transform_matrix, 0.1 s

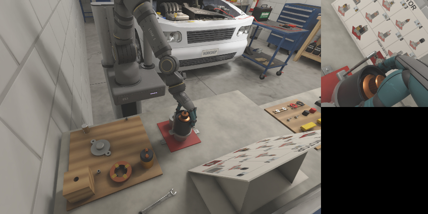R 449 149 946, 0 -2 -100, 96 29 0, 73, tips 13 -3 105, 18 83 105, 3 83 105. Base. Camera 799 -112 1379, -68 30 -67, 37 93 4
matrix: -0.294 0.956 0.002 0.449 0.956 0.294 -0.015 0.149 -0.015 -0.003 -1.000 0.946; gripper: 0.073; thumb: 0.013 -0.003 0.105; index: 0.018 0.083 0.105; middle: 0.003 0.083 0.105
base: 0.000 0.000 0.000

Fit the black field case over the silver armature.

matrix: -0.295 0.956 0.004 0.450 0.956 0.295 -0.015 0.148 -0.016 -0.001 -1.000 0.973; gripper: 0.076; thumb: 0.013 -0.005 0.105; index: 0.018 0.084 0.105; middle: 0.003 0.084 0.105
base: 0.000 0.000 0.001
